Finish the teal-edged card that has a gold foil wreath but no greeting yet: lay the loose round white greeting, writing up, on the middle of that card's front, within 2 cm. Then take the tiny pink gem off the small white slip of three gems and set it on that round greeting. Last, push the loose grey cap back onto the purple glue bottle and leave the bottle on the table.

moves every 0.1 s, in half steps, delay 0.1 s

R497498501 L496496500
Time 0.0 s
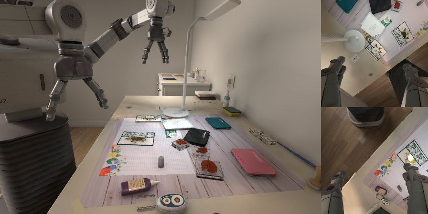C518 R443538358500600500567500574126t500425646i512574647m488574647e361493308 L495506446500600500433500425126t500575645i512426647m488426647e434462518

hold
hold
R496496498
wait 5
L499500497500498500500t500499500i500501500m500501500
L504514487500488500500t500494500i500506500m500506500
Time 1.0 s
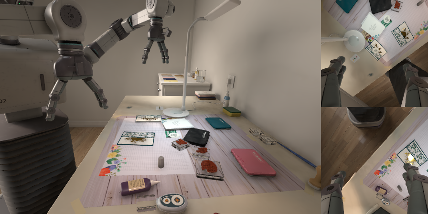C518 R443538358500600500567500574126t500425646i512574647m488574647e361493307 L495506446500600500434500425126t500575645i512426647m488426647e434462518

R497498501 L510530476500474500500t500488500i500512500m500512500
L513544464500460500500t500488500i500512500m500512500
L517552457501448498500t500490500i500511500m500511500
L517556455501438498500t500493500i500511500m500511500
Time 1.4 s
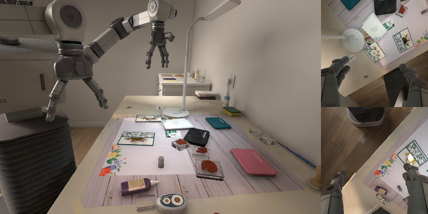C518 R443538358500600500567500574126t500425646i512574647m488574647e361493308 L498514440499600500452500412107t500563646i512438647m488438647e438459512

L518554458500432500500t500495500i500511500m500511500
L517550461498430499500t500495500i500511500m500511500
L516546463498432499500t500494500i500511498m500511498e532498458
L514546462500430500500t500493499i500511493m500511493e536506458
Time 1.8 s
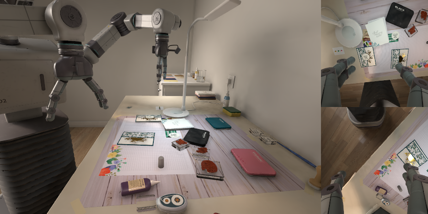C518 R443538358500600500567500574126t500425646i512574647m488574647e361493308 L502526431499600500501500400088t500556646i512451647m488451647e442456502

L515544465501432498500t500492499i500512488m500512488e538514463
L515544465501430498500t500491498i500505493m500505493e536514462
L514542467498430499500t500491494i500504493m500504493e535516464
L512542466500430500500t500491492e533514460
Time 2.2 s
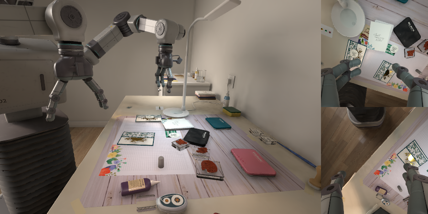C518 R443538358500600500567500574126t500425646i512574647m488574647e361493308 L506536423499600501550501413065t500546644i512464637m488464637e449459495

L512544466500430500500i500502497m500502497e537520460
L515542465500432500500t500495494e534518459
L515544465500430500500t500496495e534524459
L515546465501430498500t500497500i500502499m500502499e533524456
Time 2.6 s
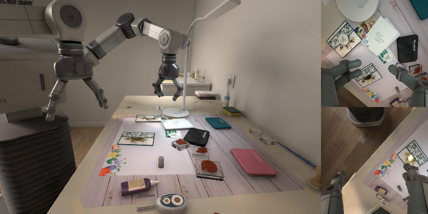C518 R443538358500600500567500574126t500425646i512574647m488574647e361493308 L510546416498600500586502449054t500537636i512466634m488466634e456463487

L515550465501430498500t500502501i500500499m500500499e535530455
L516552463499432497500t500500499i500501500m500501500e536534458
L513558464500434500500t500499497i500499501m500499501e534538459
L515556465500440500500e534544457
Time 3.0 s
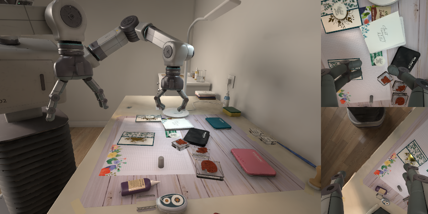C518 R443538358500600500567500574126t500425646i512574647m488574647e361493308 L514558408499600500600501498052t500536634i512467633m488467633e462469479

L513554469500450500500e529540459
L510542476498464499500e520528463
L505530480498476499500t500498497i500502497m500502497e517526470
L501514489499488497500t500498499i500502499m500502499e512520484
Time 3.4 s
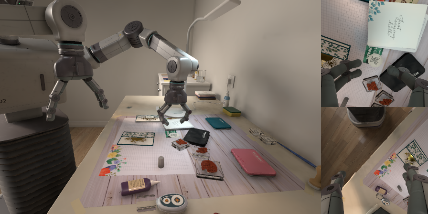C518 R443538358500600500567500574126t500425646i512574647m488574647e361493307 L517570401498600500595502531052t500535633i512466634m488466634e467475473

Lt500499498i500502497m500502497
L497494501500500500500t500499500i500501500m500501500
Lt500495499i500504499m500504499
Lt500501501i500500499m500500499
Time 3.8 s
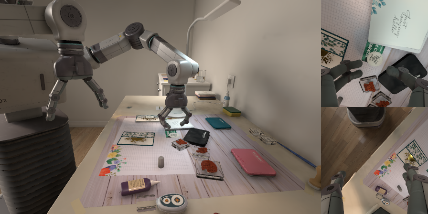C518 R443538358500600500567500574126t500425646i512574647m488574647e361493308 L517571401498600500594502534048t500533631i512468632m488468632e467476473

Lt500501499i500499499m500499499
hold
hold
hold
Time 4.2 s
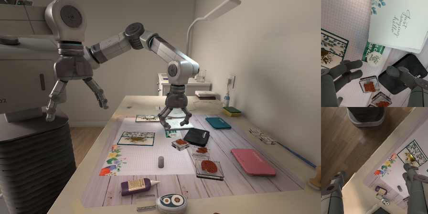C518 R443538358500600500567500574126t500425646i512574647m488574647e361493308 L517571401498600500594502534048t500533630i512468631m488468631e467476473

hold
L496494500
L495492502
hold
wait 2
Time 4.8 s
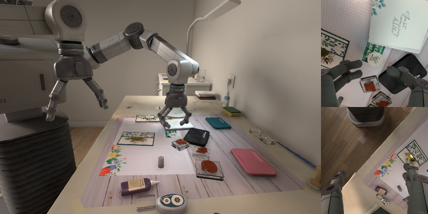C518 R443538358500600500567500574126t500425646i512574647m488574647e361493308 L517570401498600500594502534048t500533630i512468631m488468631e467475473

L497508501
L497520501
L499530502
L499534502
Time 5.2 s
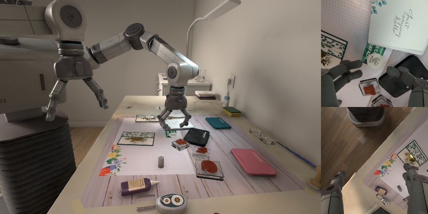C518 R443538358500600500567500574126t500425646i512574647m488574647e361493308 L517575401498600500594502534048t500533630i512468631m488468631e468477472

L496530503
L497520501
L497508501
hold
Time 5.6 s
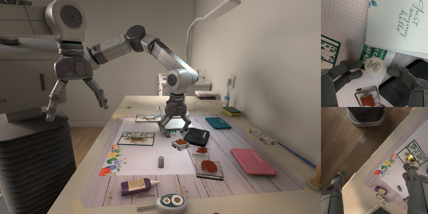C518 R443538358500600500567500574126t500425646i512574647m488574647e361493308 L517580401498600500594502534048t500533630i512468631m488468631e469479471

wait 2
L498496499499500497500
L498498499
L498500499
L498502499
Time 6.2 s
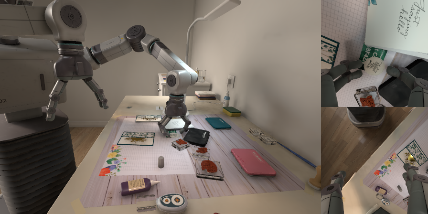C518 R443538358500600500567500574126t500425646i512574647m488574647e361493308 L517581401499600499594501534048t500533630i512468631m488468631e469479471

L498502499
L497502501
L497502501
L496502500
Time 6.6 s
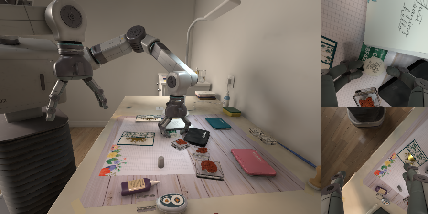C518 R443538358500600500567500574126t500425646i512574647m488574647e361493308 L517582401499600499594501534048t500533630i512468631m488468631e469480471

L497496501
L497496501
hold
hold
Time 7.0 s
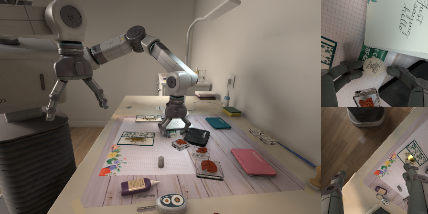C518 R443538358500600500567500574126t500425646i512574647m488574647e361493308 L517582401499600499594501534048t500533630i512468630m488468631e469480471

hold
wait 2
Li500499501
L496496498
hold
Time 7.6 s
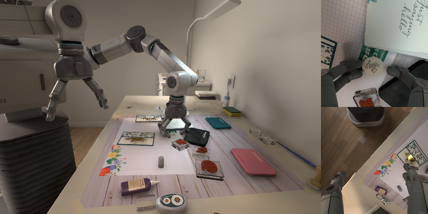C518 R443538358500600500567500574126t500425646i512574647m488574647e361493308 L517582401499600499594501534048t500533630i512468631m488468631e469479471

L496498498i500501500m500501500
Lt500496500i500505500m500505500
hold
Li500505500m500505500
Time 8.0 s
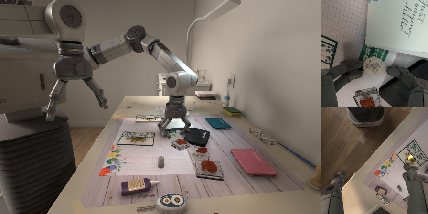C518 R443538358500600500567500574126t500425646i512574647m488574647e361493308 L517582400499600499594501534044t500531630i512470631m488470630e469480471

Lt500498500i500501500m500501500
Lt500498500
L497496501
hold
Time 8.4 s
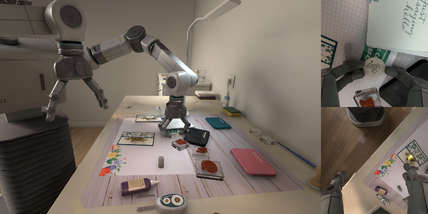C518 R443538358500600500567500574126t500425646i512574647m488574647e361493308 L517582400499600499594501534039t500529630i512473630m488473630e469480471

hold
L497490501
L497482501
L497478501
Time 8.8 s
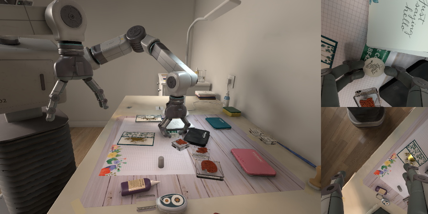C518 R443538358500600500567500574126t500425646i512574647m488574647e361493308 L517581401499600499594501534038t500528630i512472630m488473630e469479471

L496478500
L490474497
L479468497500498500500
L465460494
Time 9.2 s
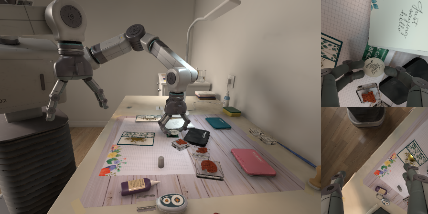C518 R443538358500600500567500574126t500425646i512574647m488574647e361493308 L516577400499600499594501534038t500528630i512472630m488473630e468476472

L448458492500498500500
L427470489500496500500e493492519
L411486486e497498516
L405496485499496502500
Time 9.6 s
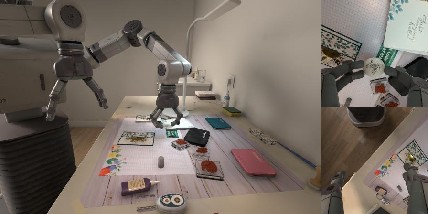C518 R443538358500600500567500574126t500425646i512574647m488574647e361493308 L504570398500600499593501537038t500528630i512472630m488473630e465473477

L404498482500496500500
L416506486502496501500e504504493
L428512487e509514495
L448516492499498502500
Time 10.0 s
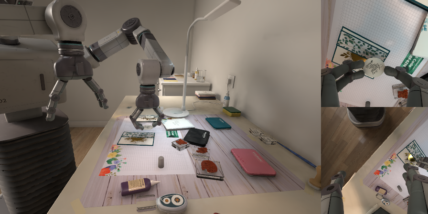C518 R442538358500600500567500574126t500425646i512574647m488574647e361493308 L485572395499600499592501539038t500528630i512472630m488473630e464471478

L462510495
L479502497
L492498498
hold
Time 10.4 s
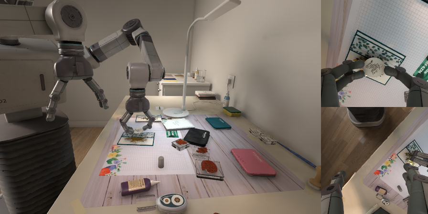C518 R443538358500600500567500574126t500425646i512574647m488574647e361493308 L479574394499600499592501540038t500528630i512472630m488473630e464470477

L497498501
L497498501
L496506503
L496514505
L495518506
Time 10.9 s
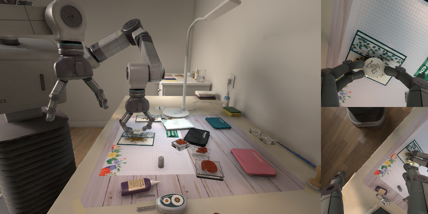C518 R443538358500600500567500574126t500425646i512574647m488574647e361493308 L479575394499600499592502540038t500528630i512472630m488473630e464471476

L496518505
L496514503
L497510501
L497506501
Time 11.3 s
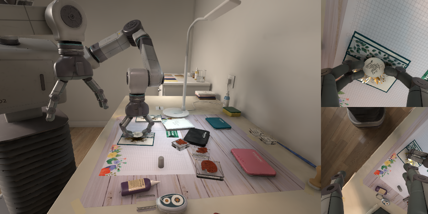C518 R443538358500600500567500574126t500425646i512574647m488574647e361493308 L478580395499600499592502540038t500528630i512472630m488473630e465472476

L497504501
L498502499
L498500499
hold
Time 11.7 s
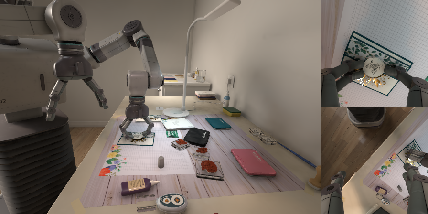C518 R443538358500600500567500574126t500425646i512574647m488574647e361493308 L478581395499600499592502540038t500528630i512472630m488473630e465473475

hold
Lt500502500i500499500m500499500
Lt500504501i500497501m500497501
Lt500506501i500495501m500495501
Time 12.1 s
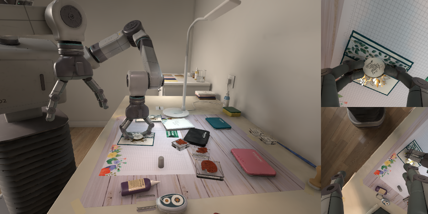C518 R443538358500600500567500574126t500425646i512574647m488574647e361493308 L478581395499600499592502540040t500529630i512472631m488472631e465473475

hold
Lt500504501
Lt500503501
L497492501t500503501
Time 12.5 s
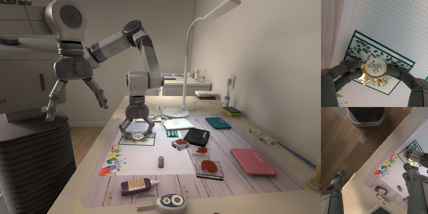C518 R443538358500600500567500574126t500425646i512574647m488574647e361493308 L478581395499600499592501540049t500533630i512468631m488468631e465472475

L497486501
L497476501t500501500
L497466501t500499499
L497458501
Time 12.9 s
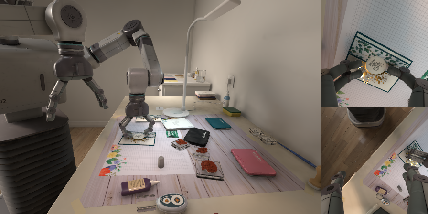C518 R443538358500600500567500574126t500425646i512574647m488574647e361493308 L478577395499600499592501540050t500535631i512468631m488468631e464471477

L497458501t500499500
L498474499
L498488499
hold
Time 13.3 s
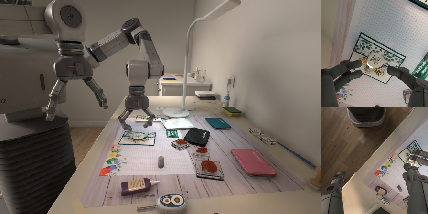C518 R443538358500600500567500574126t500425646i512574647m488574647e361493308 L478572395499600499592502540049t500534631i512468631m488468631e463469478

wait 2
Lt500504505i500495505m500495505
Lt500517513i500482513m500482513
Lt500531515i500468515m500468515
Lt500530511i500466510m500465510
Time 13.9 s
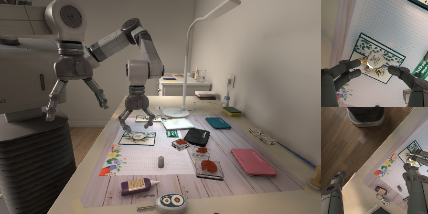C518 R443538358500600500567500574126t500425646i512574647m488574647e361493308 L478572395499600499592502540071t500544640i512456641m488456641e463469478

Lt500525502i500477503m500477503
Lt500513499i500489500m500489500
hold
Li500499500m500499500
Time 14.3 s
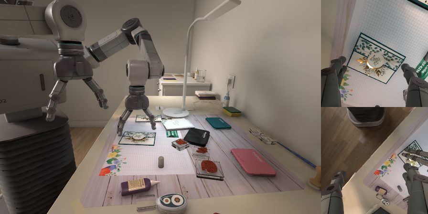C518 R443538358500600500567500574126t500425646i512574647m488574647e361493308 L478572395499600499592502540126t500575646i512426647m488426647e463469478

L498494504t500496500i500503500m500503500
L500478513502502501500t500491500i500509500m500509500
L506462529500504500500t500488500i500511500m500511500
L510458552500506500500t500489499i500511499m500511499e492510558
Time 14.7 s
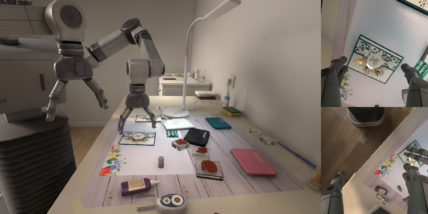C518 R443538358500600500567500574126t500425646i512574647m488574647e361493308 L479568398499600499592502538115t500566646i512434647m488434647e462469482

L515468570500506500500t500492499i500510499m500510499e490520571
L518482578500506500500t500494500i500511500m500511500e489528573
L517492579503506499500t500495500i500512500m500512500e487534572
L517496579503508499500t500495500i500512500m500512500e485540573
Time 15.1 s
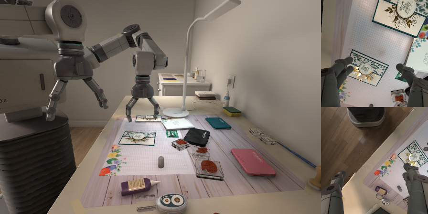C518 R443538358500600500567500574126t500425646i512574647m488574647e361493308 L483564414499600499594502534093t500557645i512447647m488447647e458475501

L519496580502508501500t500494500i500512500m500512500e482546569
L518494582502508501500t500492500i500512500m500512500
L517496584501508498500t500491500i500512500m500512500
L517496579501508498500t500491500i500512500m500512500e469534554
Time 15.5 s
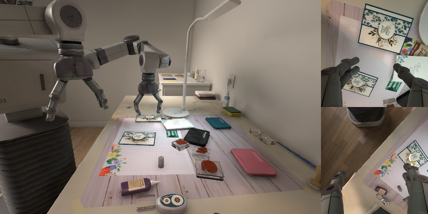C518 R443538358500600500567500574126t500425646i512574647m488574647e361493308 L487564431498600499596502528070t500549645i512461647m488461647e453489518

L516496577503508499500t500491500i500512500m500512500e464490533
L515494579503508499500t500491500i500512500m500512500e458466526
L516496581502510501500t500489500i500512500m500512500
L518496582502510501500t500488500i500511500m500511500
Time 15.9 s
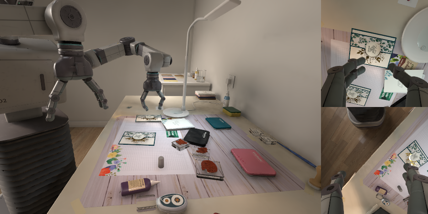C518 R443538357500600500567500574126t500425646i512574647m488574647e361493307 L492564447498600499598502521046t500538645i512475647m488475647e443483526

L516498581502508501500t500488500i500505500m500505500
L518498582501508498500t500488500i500504500m500504500
L518496582501508498500t500488500
L516502581502508501500t500500499i500503500m500503500
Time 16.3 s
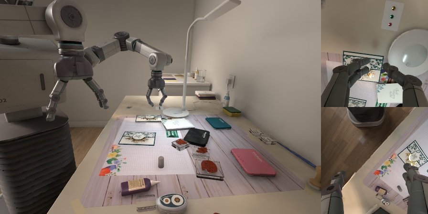C518 R443538358500600500567500574126t500425646i512574647m488574647e361493308 L496564465498600500599502515025t500523646i512482647m488482647e433477530

L517510579502508501500t500499500i500501500m500501500
L516522572500506500500t500499500
L515530565500506500500i500501500
L511532550t500499500i500499500
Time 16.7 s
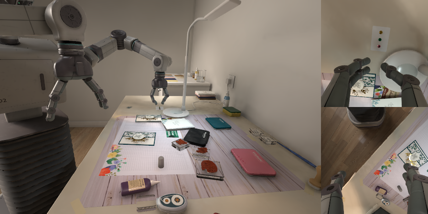C518 R443538358500600500567500574126t500425646i512574647m488574647e361493308 L500569481498600500599502510022t500522645i512483647m488483647e428476532

L507528537i500500499
L501516521501502498500t500499500m500501500
Lt500499500i500501500m500500499
Lm500501500
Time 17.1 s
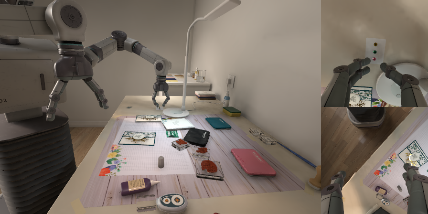C518 R443538358500600500567500574126t500425646i512574647m488574647e361493307 L501573486498600500600502508021t500521645i512483646m488483647e428477532

Lt500499500i500500501m500501500
Lm500500501
Lt500499500m500501500
Lt500497500i500501500
Lt500499500
hold
Lt500499500i500501500m500501500
hold
Lt500500501
Lt500499500
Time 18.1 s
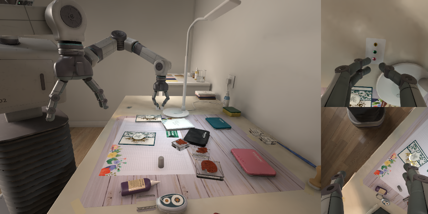C518 R443538358500600500567500574126t500425646i512574647m488574647e361493308 L501573486498600500600502508016t500518646i512484647m488485647e428477532

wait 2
Lt500499500e506526510
Le505544518
Le504548520
Le506548516
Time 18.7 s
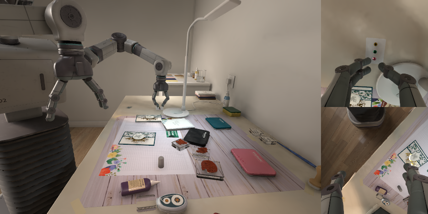C518 R443538358500600500567500574126t500425646i512574647m488574647e361493307 L501573486498600500600502508015t500517646i512484647m488485647e427483536

Le504546515
Le505546512
Le505544512
Le506544510
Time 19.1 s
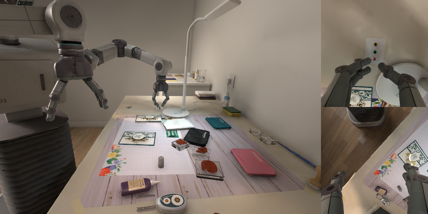C518 R443538358500600500567500574126t500425646i512574647m488574647e361493307 L501573486498600500600502509015t500517646i512484647m488485647e427492539

Le507542508
L497498501e506542505
Le507540504
Le508540502
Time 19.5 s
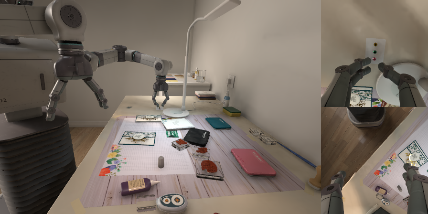C518 R443538358500600500567500574126t500425646i512574647m488574647e361493307 L501573486498600500600502508015t500517646i512484647m488485647e426500541

Le505536503
Le506536501
Le506536501
hold
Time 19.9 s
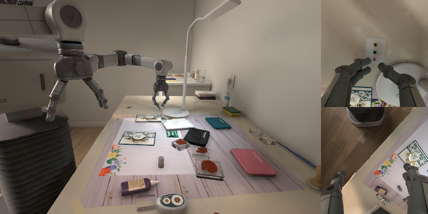C518 R443538358500600500567500574126t500425646i512574647m488574647e361493307 L501573486498600500600502509015t500517646i512484647m488485647e426508542

hold
hold
L498496499
hold
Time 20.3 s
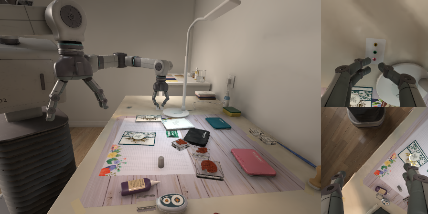C518 R443538358500600500567500574126t500425646i512574647m488574647e361493307 L501573486498600500600502508015t500517646i512484647m488485647e426508542

hold
L497498501
L496504500
L496508498
L496508498
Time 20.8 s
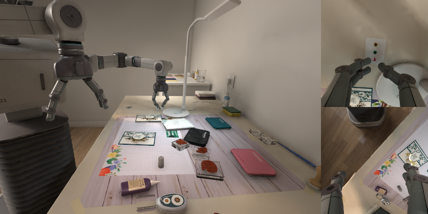C518 R443538358500600500567500574126t500425646i512574647m488574647e361493308 L501575486498600500600502508015t500517646i512484647m488485647e426508542

L496506498e505508498
L497504501
L497502501
L498500499
